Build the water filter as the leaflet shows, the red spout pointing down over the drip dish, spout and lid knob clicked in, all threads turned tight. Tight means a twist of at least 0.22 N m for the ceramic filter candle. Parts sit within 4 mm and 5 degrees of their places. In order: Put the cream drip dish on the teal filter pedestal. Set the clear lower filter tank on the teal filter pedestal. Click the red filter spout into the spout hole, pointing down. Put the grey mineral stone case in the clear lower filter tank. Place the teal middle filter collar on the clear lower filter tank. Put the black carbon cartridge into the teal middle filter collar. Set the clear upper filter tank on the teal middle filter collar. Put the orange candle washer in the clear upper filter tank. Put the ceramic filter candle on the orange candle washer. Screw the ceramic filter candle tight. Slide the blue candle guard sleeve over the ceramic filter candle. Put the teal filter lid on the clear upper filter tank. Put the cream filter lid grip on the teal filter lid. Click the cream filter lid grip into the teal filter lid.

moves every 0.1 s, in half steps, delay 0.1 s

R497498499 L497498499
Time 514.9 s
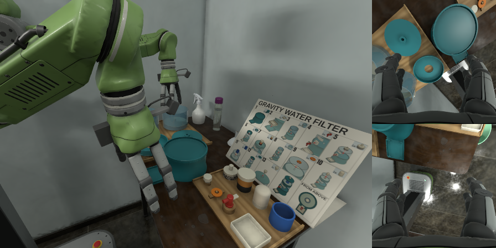C525 R478558316505599516562510422126t518426647i518574647m482574647r482426647e402523309 L484559425509599487483489402126t518574647i518426647m482426647r482574647e405501409

B498498506
R498500501 B494494521
B489489539
B485485551
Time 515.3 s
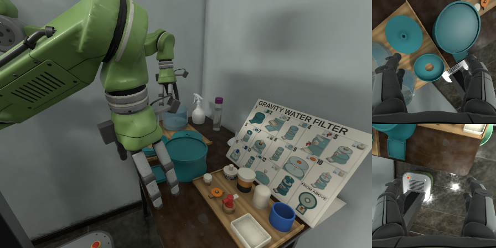C525 R478559319504599516565510425126t518426647i518574647m482574647r482426647e402523309 L480559428509599488487489402126t518574647i518426647m482426647r482574647e402501409

B484483555
B486485549
B490490534
B496496515
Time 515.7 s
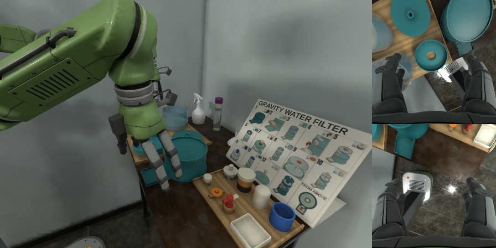C525 R478558326502599517576510435126t518426647i518574647m482574647r482426647e405523306 L463558434511599490502489401126t518574647i518426647m482426647r482574647e390501405

hold
hold
L498502505
hold
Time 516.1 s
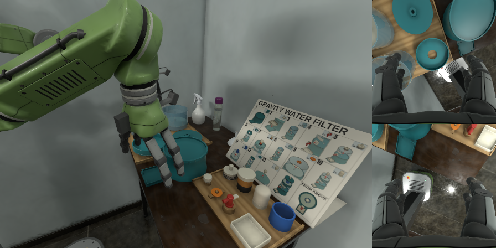C525 R479559329501599517576510436126t518426647i518574647m482574647r482426647e406523305 L462559436511599489503489401126t518574647i518426647m482426647r482574647e388501404

hold
hold
hold
hold
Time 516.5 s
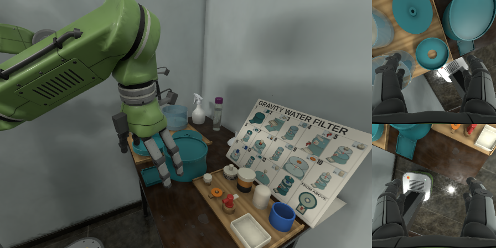C525 R478558328501599517576510436126t518426647i518574647m482574647r482426647e406523306 L462558435511599490503489401126t518574647i518426647m482426647r482574647e388501404

hold
R498500501
R497508499e500510500 L497508499e500510500
R497524497e500528500 L497524497e500528500
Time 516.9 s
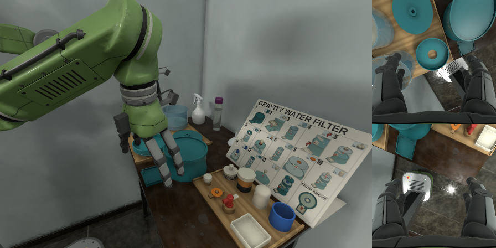C525 R478559328501599517576510436126t518426647i518574647m482574647r482426647e406523306 L462559436511599489503489401126t518574647i518426647m482426647r482574647e388501404

R497538499e502540499 L497540497e500540500
R498544501e502544499 L497542499e501542502
R498538501e502540499 L498536501e501540502
R497524499e502526499 L498524501e501526502
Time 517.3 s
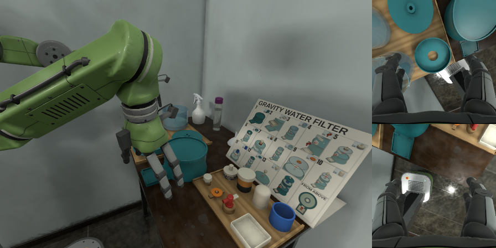C525 R478568328501599517576510436126t518426647i518574647m482574647r482426647e406530306 L462567435511599489503489401126t518574647i518426647m482426647r482574647e388509404

R497506499
L497498499
hold
hold
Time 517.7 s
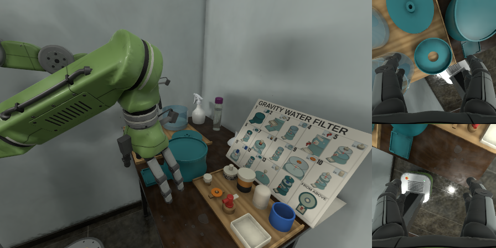C525 R478569328501599517576510436126t518426647i518574647m482574647r482426647e406533306 L462569436511599489503489401126t518574647i518426647m482426647r482574647e388512404

hold
R500500500
R502504495497498499500
R505508485492494497500
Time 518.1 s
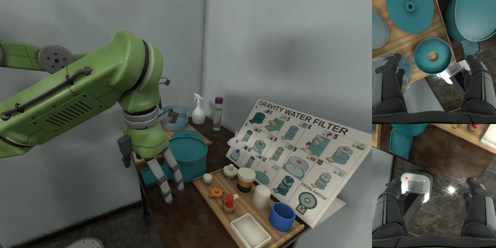C525 R478569328501599517577510436126t518426647i518574647m482574647r482426647e406533306 L462569436511599489503489401126t518574647i518426647m482426647r482574647e388512404

R509512475486490493500
R515516463479484491500
R521520452473478492500
R527522441466474490500
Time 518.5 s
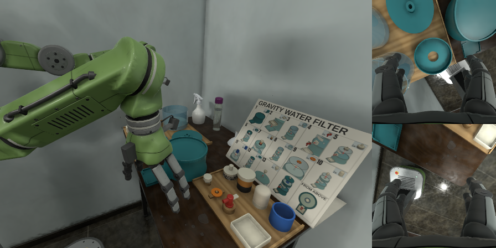C525 R482573321505600505583499444126t518426647i518574647m482574647r482426647e406534306 L462569436511599489503489401126t518574647i518426647m482426647r482574647e388512404

R532522431460468488500
R537516422453460491500
R541510416445454493500
R546500414438448496500
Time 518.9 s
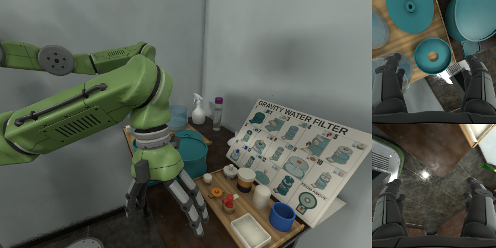C525 R490577305514596477593479471126t518426647i518574647m482574647r482426647e407535306 L462569436511599489503489401126t518574647i518426647m482426647r482574647e388512404

R553488413431444501500
R561474416424438505500
R567460427418434510500
R571448442410430518500
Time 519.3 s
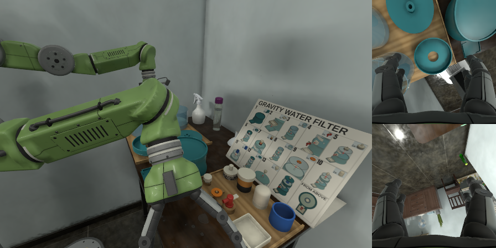C525 R503573286531575441595480525126t518426647i518574647m482574647r482426647e409536306 L462569436511599489503489401126t518574647i518426647m482426647r482574647e388512404

R579438465402428525500
R586432493394426531500
R590432523387426536500e510514502
R588438556382428540500
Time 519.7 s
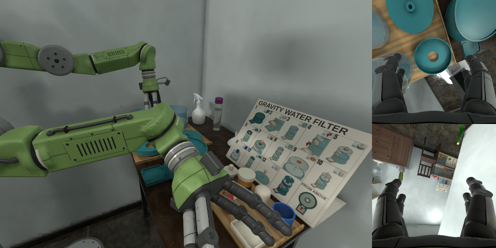C525 R522559280558531425566535566126t518426647i518574647m482574647r482426647e411538306 L462569435511599489503489401126t518574647i518426647m482426647r482574647e388512404

R585446586380430539500
R578456604385434535500
R568460606398440525500
R557454595415446514500
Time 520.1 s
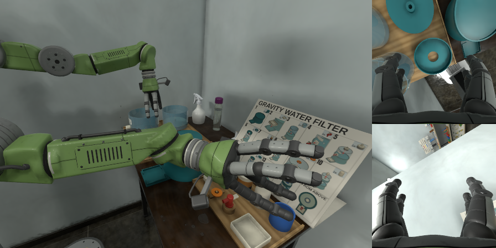C525 R541547300587495451522593529126t518426647i518574647m482574647r482426647e413540307 L462569436511599489503489401126t518574647i518426647m482426647r482574647e388513404

R544448579431450505500
R532446567440454501500
R523452560444458501500
R512462556445460503500
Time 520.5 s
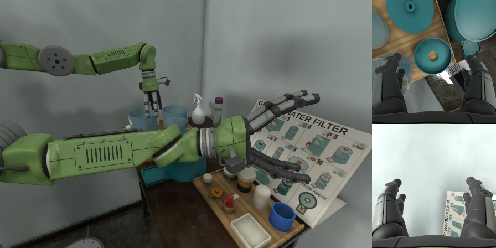C525 R550536318598483489515598485126t518426647i518574647m482574647r482426647e414540307 L462569435511599489503489401126t518574647i518426647m482426647r482574647e388513404

R504474550444462506500
R499488544443464509500
R495506539441466509500e506516500
R492522538442466511500
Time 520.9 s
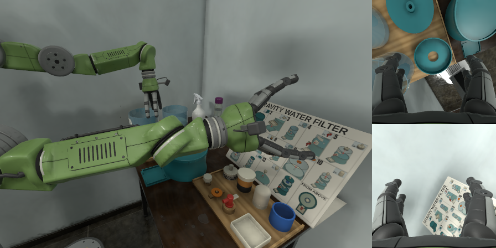C525 R552533329597491521519585450126t518426647i518574647m482574647r482426647e414544307 L462569436511599489503489401126t518574647i518426647m482426647r482574647e388513404

R490538534442468516500
R489554526440470518500
R487562516443472519500e523502499
R486566504446474520500e523502499
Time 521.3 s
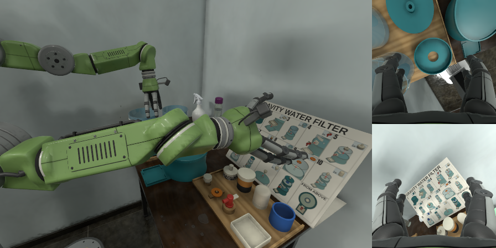C525 R550544336589516542526558423126t518426647i518574647m482574647r482426647e416543307 L462569435511599490503489401126t518574647i518426647m482426647r482574647e388512404

R484566494448476521500e523500499
R480562484451480523500e523498499
R477558477455482521500e521498498
R475552471458482519500e519500499 Le503498501
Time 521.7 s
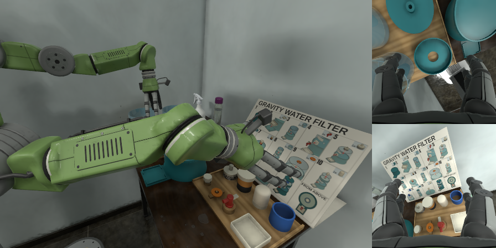C525 R546559334578545544533531411126t518426647i518574647m482574647r482426647e421543306 L462569435511599489503489401126t518574647i518426647m482426647r482574647e388513404

R476546469463484520500e519500499
R477538466466488518500
R480530467470490517500
R481526471476492514500
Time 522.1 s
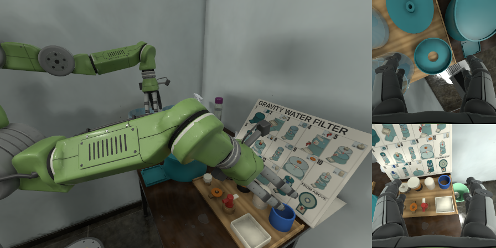C525 R541570327566566537540511409126t518426647i518574647m482574647r482426647e424543306 L462569435511599489503489401126t518574647i518426647m482426647r482574647e388512404

R483518475481494512500
R484512478484494509500
R489508485488496507500
R494504492493498503500
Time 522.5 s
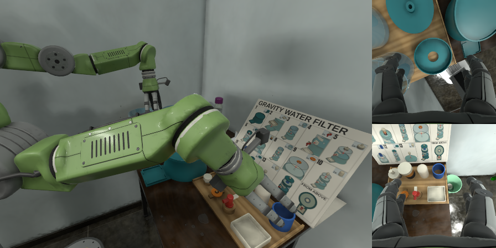C525 R538574322559575530544501410126t518426647i518574647m482574647r482426647e425542306 L462569435511599489503489401126t518574647i518426647m482426647r482574647e388512404

R497500497
hold
R497498499
hold
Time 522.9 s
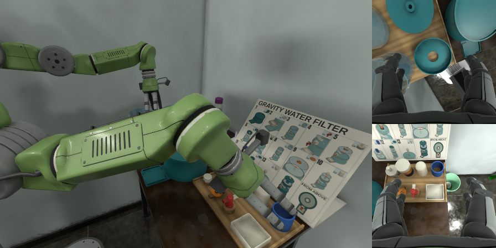C525 R538575321558576529545500411126t518426647i518574647m482574647r482426647e426542306 L462569435511599489503489401126t518574647i518426647m482426647r482574647e388512404

hold
hold
R496498502
R494496500
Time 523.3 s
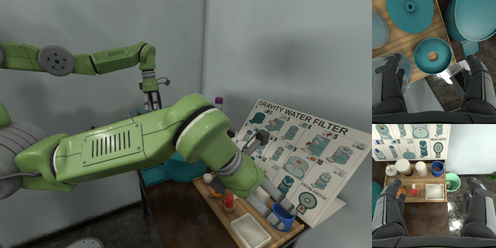C525 R538575321558576529545500411126t518426647i518574647m482574647r482426647e426542306 L462569435511599489503489401126t518574647i518426647m482426647r482574647e388512404

hold
hold
hold
R506528504498500501500t500504500i500496500m500496500r500504500 L498498501503500497500t500495500i500505500m500505500r500495500
